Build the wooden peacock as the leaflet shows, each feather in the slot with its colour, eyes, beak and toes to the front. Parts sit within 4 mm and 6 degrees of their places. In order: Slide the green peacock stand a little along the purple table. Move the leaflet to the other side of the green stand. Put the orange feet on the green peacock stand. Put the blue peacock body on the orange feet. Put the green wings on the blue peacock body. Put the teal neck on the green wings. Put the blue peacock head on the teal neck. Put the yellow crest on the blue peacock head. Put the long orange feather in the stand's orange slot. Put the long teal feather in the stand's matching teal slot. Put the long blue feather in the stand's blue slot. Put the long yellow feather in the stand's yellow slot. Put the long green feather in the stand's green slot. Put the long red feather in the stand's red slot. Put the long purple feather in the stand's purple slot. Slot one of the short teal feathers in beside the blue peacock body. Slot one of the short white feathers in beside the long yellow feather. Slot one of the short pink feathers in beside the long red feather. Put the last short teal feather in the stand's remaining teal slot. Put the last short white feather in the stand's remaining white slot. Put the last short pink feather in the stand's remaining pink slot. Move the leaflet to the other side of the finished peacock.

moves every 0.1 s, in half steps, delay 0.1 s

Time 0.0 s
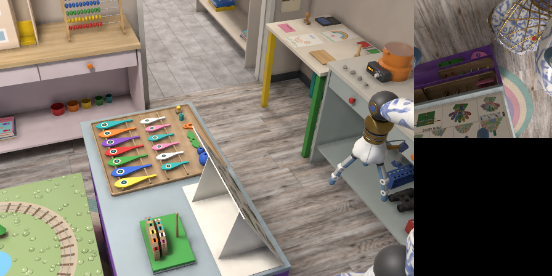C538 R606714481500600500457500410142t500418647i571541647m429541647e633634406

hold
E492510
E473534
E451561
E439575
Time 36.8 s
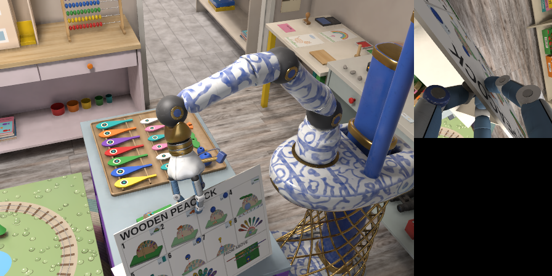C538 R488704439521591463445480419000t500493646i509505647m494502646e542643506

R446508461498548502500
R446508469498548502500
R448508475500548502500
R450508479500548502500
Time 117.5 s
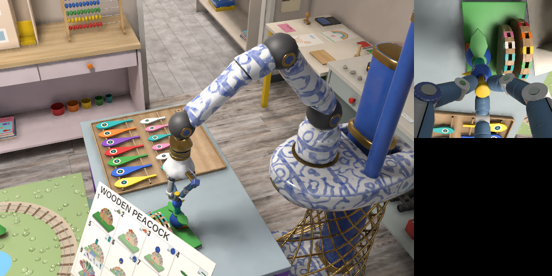C538 R476741489493600496400493495014t500485646i512507646m487507646e544636518

hold
hold
hold
Rt500502499i497498499m503498499
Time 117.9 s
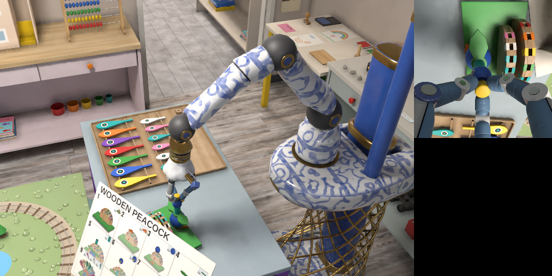C538 R476742489493600496400493495014t500485646i512507646m487507646e543636518

Rt500500501i499500500m501500500
Rt500499500i501501500m499501500
Rt500499500i501501500m499501500
Rt500498499i502501499m498501499
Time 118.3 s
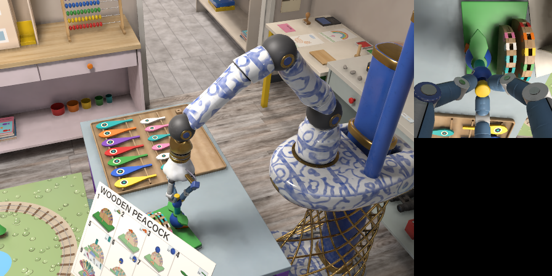C538 R476742489493600496400493495017t500483647i514508646m485508646e543636518

Rt500497500i503501500m497501500
Rt500492500i508505500m492505500
Rt500487500i512507501m488507501
Rt500483500i516509501m485509501
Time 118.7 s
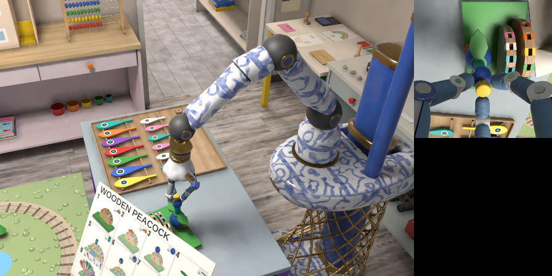C538 R476742489493600496400493495033t500475647i520512646m479512646e543636518

Ri512507500
hold
hold
Rt500499500
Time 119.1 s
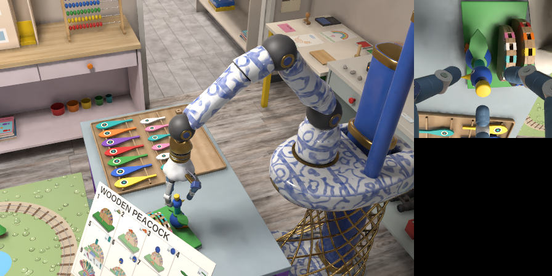C538 R476742489493600496400493495058t500463647i532518646m468518647e543636518

hold
R500498500
R500492502502500500500m500501500
R494484506504508498500
R482474516504520496500
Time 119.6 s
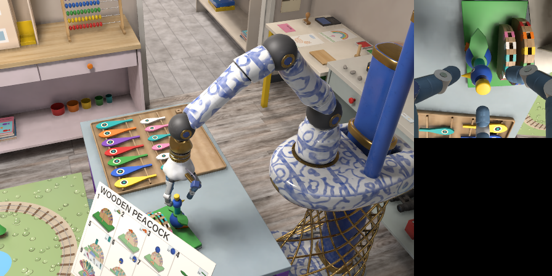C538 R475741489493600497400493497059t500462647i532518646m468519647e544636517

R464474532506536494500
R443482549510554490500
R423500563512564490500
R413520571510568494500
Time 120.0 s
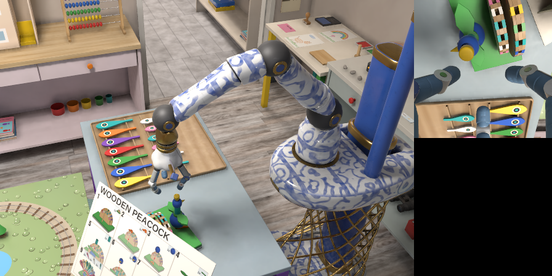C538 R464737499501600505406499534059t500462647i532518646m468519647e536643516

R409536575506570500500
R409546575500572504500
R413550573496570506500
R423548567494564508500
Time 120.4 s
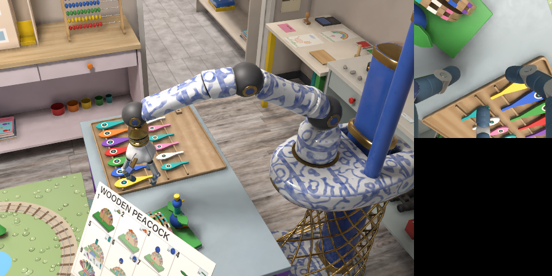C538 R444746515504600505437499577059t500462647i532518646m468519647e520662520

R439538555492552510500
R458526540492536508500
R476514524496520506500
R490506508
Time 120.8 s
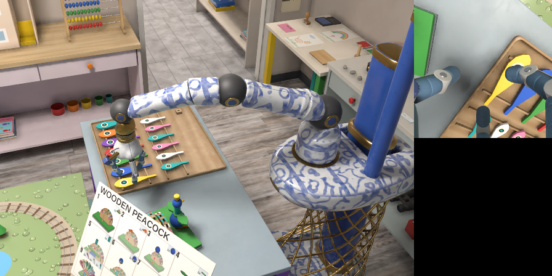C538 R434753524501600500462501593059t500462647i532518646m468519647e513672527

hold
R500500500
hold
B500498500
B500493500
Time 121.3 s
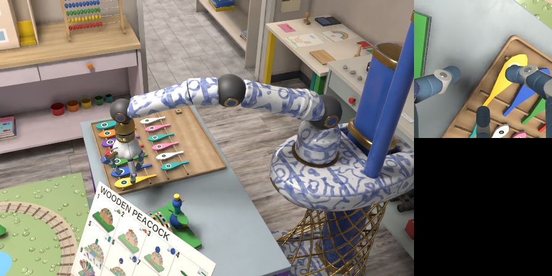C538 R434753525500600500462500593059t500462647i532518646m468519647e513672527

B500485500
B500476500
B501468500
B501462500
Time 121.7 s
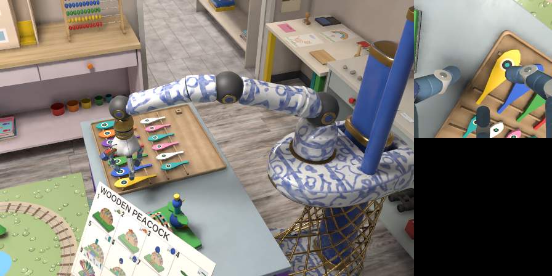C538 R431753532500600500462500593059t500462647i532518646m468519647e510672536

B500456500
B500451501
B501446501
B501443500
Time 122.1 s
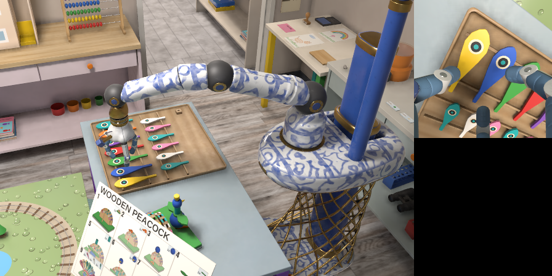C538 R424753550500600500462500592059t500462647i532518646m468519647e502672555

B500441500
B500440500
B501440500
B501441500
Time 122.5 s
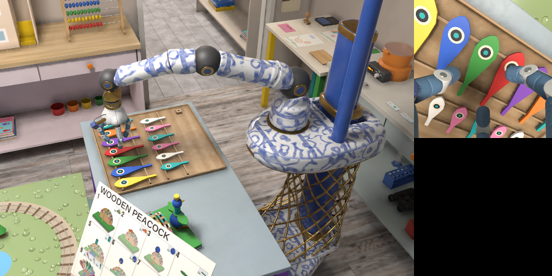C538 R414753575500600500462500592059t500462647i532518646m468519647e492672580

B500444501
B500447500
B500452500
B501458500
